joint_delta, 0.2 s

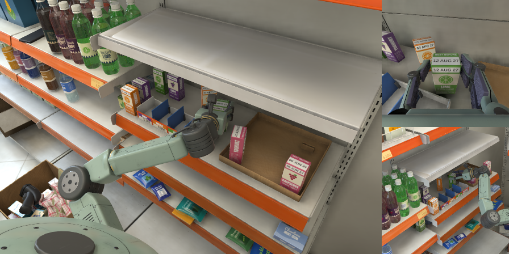R joints -52 100 57 123 130 82 -65, 791 -83 853, 95 -9 -29, -9 -100 0, 62. Torso joints 282. Base. Camera 70 -172 1417, 72 19 -67, 22 -97 -4

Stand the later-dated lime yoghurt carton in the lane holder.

R500500500500500500500487
